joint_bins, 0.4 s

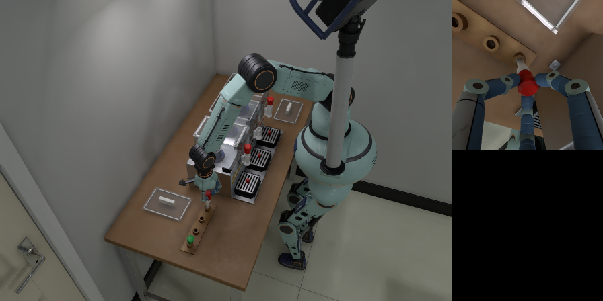R joints -46 51 93 -15 37 143, 364 371 822, 2 -10 -99, 10 -99 10, 24, tips 0 -20 146, 18 10 146, -18 9 146. Torso joints 308. Base. Camera -76 1237 2078, 26 -64 -72, -93 -36 -2

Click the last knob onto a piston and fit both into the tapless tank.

125 131 122 124 137 133 17 128 128 128 128 128 128 128 128 128 128 128 128 128
